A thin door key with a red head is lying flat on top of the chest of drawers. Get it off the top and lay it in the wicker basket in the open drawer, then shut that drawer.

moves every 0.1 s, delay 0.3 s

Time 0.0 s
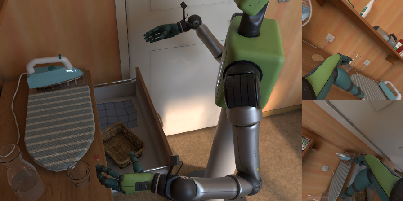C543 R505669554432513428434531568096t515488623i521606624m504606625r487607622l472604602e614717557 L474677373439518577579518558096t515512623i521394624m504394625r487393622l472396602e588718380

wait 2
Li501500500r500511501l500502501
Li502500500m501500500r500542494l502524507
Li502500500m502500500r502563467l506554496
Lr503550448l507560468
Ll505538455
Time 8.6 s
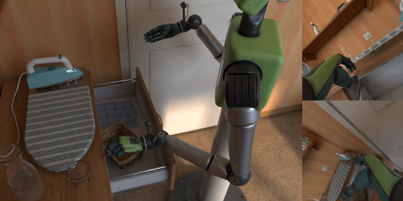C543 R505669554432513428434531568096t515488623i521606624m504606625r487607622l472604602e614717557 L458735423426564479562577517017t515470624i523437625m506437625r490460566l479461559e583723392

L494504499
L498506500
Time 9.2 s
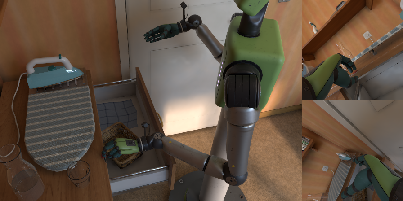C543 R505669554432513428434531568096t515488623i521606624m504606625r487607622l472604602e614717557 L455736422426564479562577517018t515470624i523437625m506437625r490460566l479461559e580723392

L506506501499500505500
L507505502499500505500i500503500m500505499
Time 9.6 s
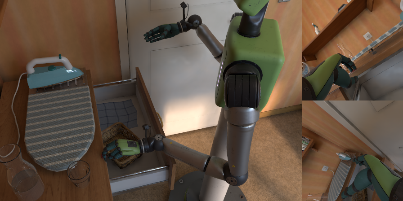C543 R505669554432513428434531568096t515488623i521606624m504606625r487607622l472604602e614717557 L456738422423560478558580517021t515470624i524435625m507433626r490460566l479461559e581723392

Li500504499
Li500504499m499508497
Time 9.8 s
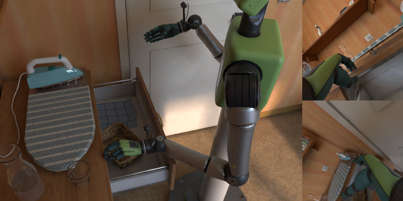C543 R505669554432513428434531568096t515488623i521606624m504606625r487607622l472604602e614717557 L457738422421557478554582516021t515470624i524434626m507433626r490460566l479461559e581723392

Lt500498500i500506499m499506498
Lt500496500i500501500m500501500
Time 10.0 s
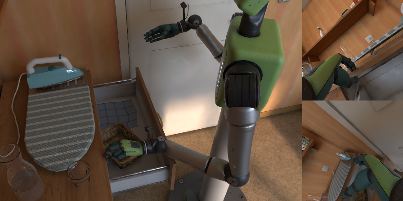C543 R505669554432513428434531568096t515488623i521606624m504606625r487607622l472604602e614717557 L457738423419555477553584515021t515470624i524435626m507433627r490460566l479461559e581722391

Lt500496500i500498500m500497501
Lt500496500
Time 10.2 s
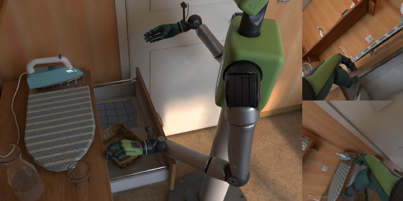C543 R505669554432513428434531568096t515488623i521606624m504606625r487607622l472604602e614717557 L458739423419555477553584515018t515470624i524438625m507435625r490460566l479461559e582722391

Lt500496500
Lt500496500
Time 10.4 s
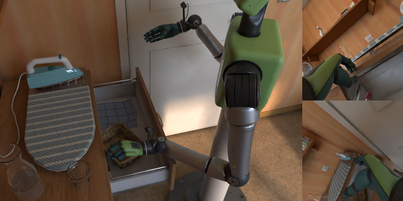C543 R505669554432513428434531568096t515488623i521606624m504606625r487607622l472604602e614717557 L458739423420555477553583515013t515468624i524441625m506439625r490460566l479461559e582722391

Lt500496500
Lt500496500
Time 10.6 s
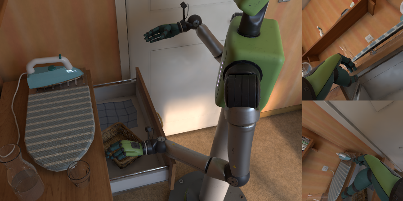C543 R505669554432513428434531568096t515488623i521606624m504606625r487607622l472604602e614717557 L458739423420555477553583515013t515466624i524439625m506437625r490460566l479461559e582722391

Lt500496500
hold
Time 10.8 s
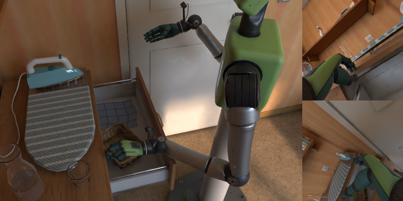C543 R505669554432513428434531568096t515488623i521606624m504606625r487607622l472604602e614717557 L458739423420555477553583515011t515463624i524438625m506436625r490460566l479461559e582722391

Lt500496498i499503499m500503499
Lt499498500i500501500m500502500
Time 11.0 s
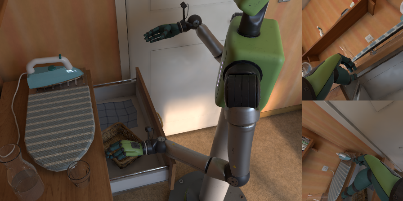C543 R505669554432513428434531568096t515488623i521606624m504606625r487607622l472604602e614717557 L458739423420555477553583516009t515461624i524438625m506436625r490460566l479461559e582722391

Li500503500m500505500
Li500503501
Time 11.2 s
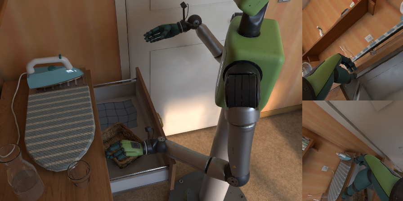C543 R505669554432513428434531568096t515488623i521606624m504606625r487607622l472604602e614717557 L458739423420555477553583516006t516458624i524438625m506436625r490460566l479461559e582722391

Li500504500m500505500
Li500505500m500505500
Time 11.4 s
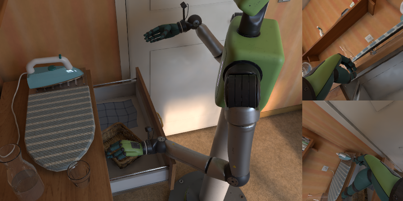C543 R505669554432513428434531568096t515488623i521606624m504606625r487607622l472604602e614717557 L458739423420555477553583516003t515457624i524440625m506438625r490460566l479461559e582722391

Li500505500m500505500
L500498500i500505500m500505500
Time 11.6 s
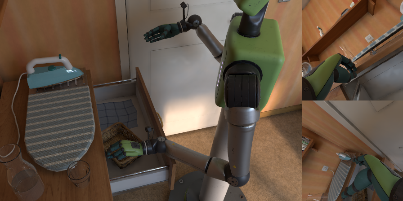C543 R505669554432513428434531568096t515488623i521606624m504606625r487607622l472604602e614717557 L458739423420555477553583516000t515457624i524442625m506441625r490460566l479461559e582722391

L500496500i500501500m500501500
L500494500t501493497i499503498m500503498r500500499
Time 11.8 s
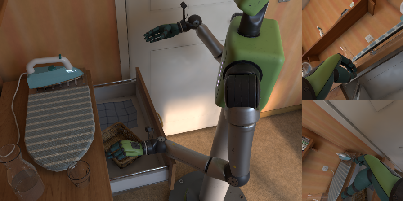C543 R505669554432513428434531568096t515488623i521606624m504606625r487607622l472604602e614717557 L458739423420555477553583516000t515457624i524445625m506445625r490460566l479461559e582722391

L500493500t502487495i498505498m500505497r500500497l500500497
L502492500t501489496l501500497
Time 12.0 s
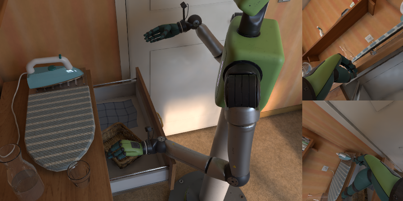C543 R505669554432513428434531568096t515488623i521606624m504606625r487607622l472604602e614717557 L458739423420555477553583515000t515457625i524447626m506447626r490460566l479461559e582722391

L503490501t501497500i500501500m500501500r500500497
L506486502t501497499r500500497l501499498
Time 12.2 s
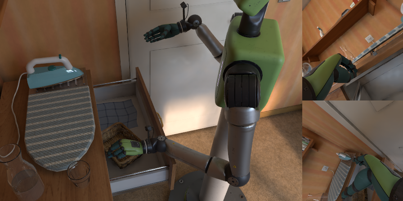C543 R505669554432513428434531568096t515488623i521606624m504606625r487607622l472604602e614717557 L458737423420555477553583516000t515456624i524447625m506447625r490460565l479461559e582722391

L510483503
L513484503r500499498l500499498
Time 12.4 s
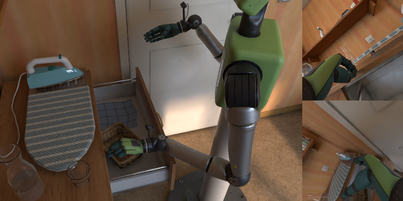C543 R505669554432513428434531568096t515488623i521606624m504606625r487607622l472604602e614717557 L458735423420555477553583516000t515455624i523447625m507447625r490460563l479461557e582722391

L513486504m500502499l500500499
L508492502
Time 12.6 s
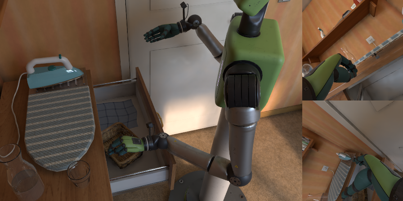C543 R505669554432513428434531568096t515488623i521606624m504606625r487607622l472604602e614717557 L459733423420555478553583516000t515456624i524447625m507447625r490460562l479460556e584722391

L502497501
Lr499500500l500500501
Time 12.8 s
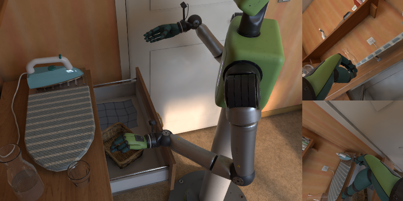C543 R505669554432513428434531568096t515488623i521606624m504606625r487607622l472604602e614717557 L463729424420556477553583516000t515456624i524447625m507446626r491459560l479460554e586722392

L500500500
hold
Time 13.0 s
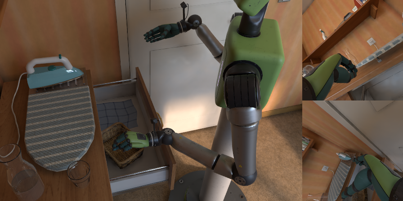C543 R505669554432513428434531568096t515488623i521606624m504606625r487607622l472604602e614717557 L464727424420556477553583516000t515456624i524447625m507447625r491459560l479460554e588722392

Lt500503501i501494502m499503498
Lt499521504i500478504m498512484r500500501
Lt498539503i496462502m498514467r500500502l500500501
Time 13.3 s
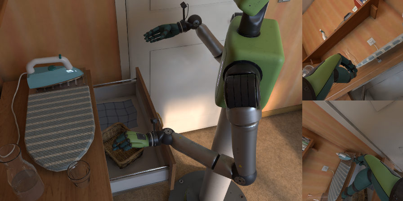C543 R505669554432513428434531568096t515488623i521606624m504606625r487607622l472604602e614717557 L464727424420556477553583516000t515456624i524447625m507447625r490459560l478460555e588722392

Lt500545499i494461498m499508460r500500505l500500502
Lt502532497i495473496m501498468
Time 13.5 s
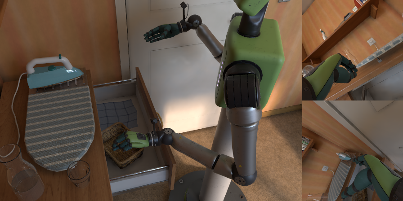C543 R505669554432513428434531568096t515488623i521606624m504606625r487607622l472604602e614717557 L464727424420556477553583516000t515458625i524443627m506448624r490459560l478460555e588722392

Lt501521495i494484495m501497485r500501503l500500502
Lt500511497m501499496
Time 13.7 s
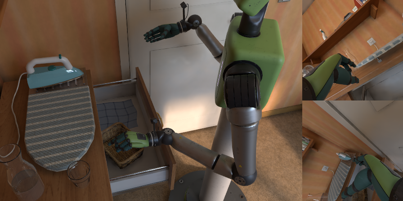C543 R505669554432513428434531568096t515488623i521606624m504606625r487607622l472604602e614717557 L464727424420556477553583516030t514483628i522417629m504461599r490459562l478460556e588722392

Lm501499497r500500501
Lt500499500i499498499l501500501
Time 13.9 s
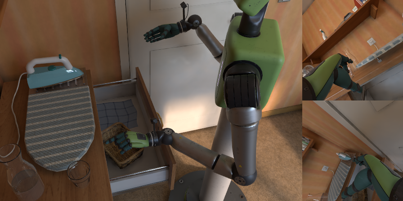C543 R505669554432513428434531568096t515488623i521606624m504606625r487607622l472604602e614717557 L464727424420556477553583516060t515504625i519400626m505458578r490459565l478460557e588722392

L500503500500500497500t500498501e498500497
L501508501501500494500t500496501i500501500l501501502e497500497
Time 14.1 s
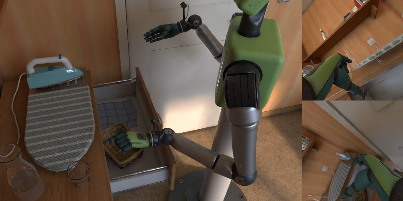C543 R505669554432513428434531568096t515488623i521606624m504606625r487607622l472604602e614717557 L464727424420556477553583516067t515510624i516398625m505458577r490460566l478460558e588722392

L502511502502499492500l500501501e495500495
L503512502502499491500t500496501e492499492
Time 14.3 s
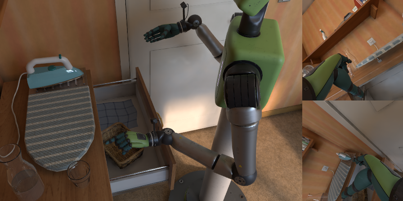C543 R505669554432513428434531568096t515488623i521606624m504606625r487607622l472604602e614717557 L464728424420556477554583516067t515510623i515399625m506457574r490460566l478460558e588722392

L503512502502499490500t500496501i500497499e493500495
L503512502502499490500t500487502i500506501m500500498r500500498l501500499
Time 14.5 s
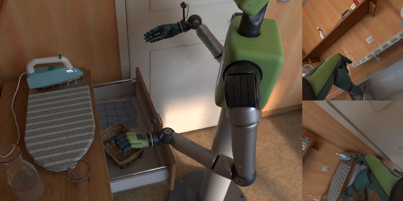C543 R505669554432513428434531568096t515488623i521606624m504606625r487607622l472604602e614717557 L464729425422559478557581516065t515509624i515401626m506457574r490460566l479460559e588722391

L502512502502499490500t500497500i500498499m500499500r501500500l501500500
L502512501502498490500t500499499i500498498m500500501r500500501
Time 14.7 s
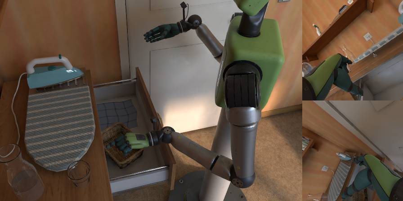C543 R505669554432513428434531568096t515488623i521606624m504606625r487607622l472604602e614717557 L465733425428566478563575518061t515507624i515404627m506457574r490460566l478461560e586721389

L502511502502498490500t500501499i500498498r500500501
L502511502502499490500t500498499i500503498e493501499
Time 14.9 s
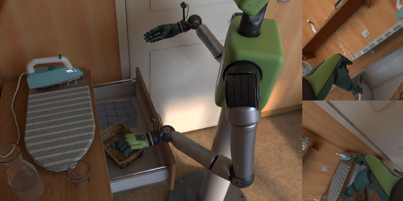C543 R505669554432513428434531568096t515488623i521606624m504606625r487607622l472604602e614717557 L466736426433572479569570520052t515500626i515409628m506457573r490460565l479461559e585722389

L502512501502499490500t500496500i500501499e491500496
L502513500502499490500t500496499i500503496e493501501
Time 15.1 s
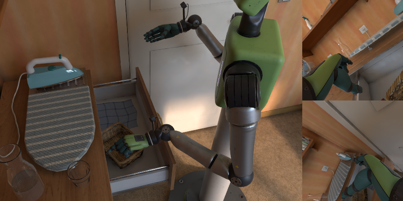C543 R505669554432513428434531568096t515488623i521606624m504606625r487607622l472604602e614717557 L466738426438576479572565522054t515501625i515406627m506456574r490460566l479461559e585722391

L501514501502498490500t500495496i500505494e494502505
L500513501502498490500t500495493i500506492
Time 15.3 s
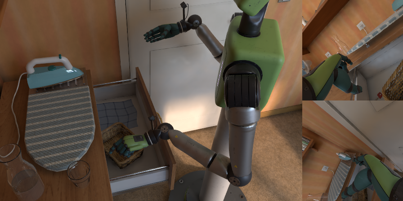C543 R505669554432513428434531568096t515488623i521606624m504606625r487607622l472604602e614717557 L467741426445581480578558524051t515499624i515409626m506457574r490460566l479461559e584722391

L499514500502499490500t500496493i500505492
L499515499503499489500t500497493i500504492
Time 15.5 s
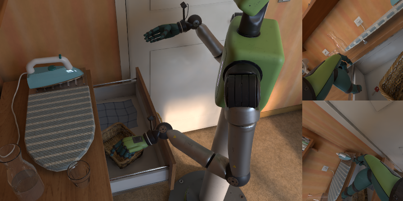C543 R505669554432513428434531568096t515488623i521606624m504606625r487607622l472604602e614717557 L468745427452586481582551526048t515496624i515411623m506457574r490460566l479461559e582722391

L498516499503498489500t500494491i500504493e485501499
L497517499502498488500t500493498i500505500m500500499r500500499l500500499e483500498
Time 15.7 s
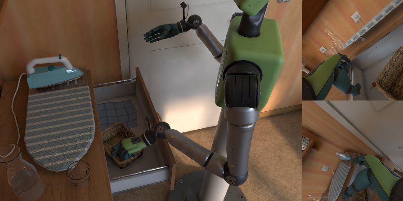C543 R505669554432513428434531568096t515488623i521606624m504606625r487607622l472604602e614717557 L468747427457589482584546527043t515493621i515415619m506457574r490460566l479461559e580723393

L496518497502498488500t500499498i500501498m500499500l500501500e483501501
L495519496503498487500t501496495i501504496e485501504
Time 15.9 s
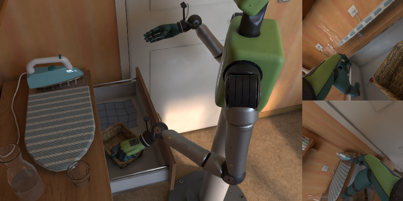C543 R505669554432513428434531568096t515488623i521606624m504606625r487607622l472604602e614717557 L468751427467593484588536529038t516490615i516419613m506457574r490460566l479461559e579723393

L493520496503499487500t500498494i500502496l500500501
L492521496503499487500t500497496i500503498
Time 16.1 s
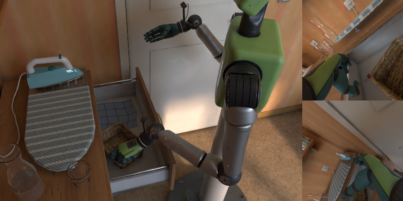C543 R505669554432513428434531568096t515488623i521606624m504606625r487607622l472604602e614717557 L468754427473595485590530531033t516487612i516421611m506457574r490460566l479461559e575723393

L494520496502498488500t500497499i500504500m500501500
L494517496502498490500t501495499
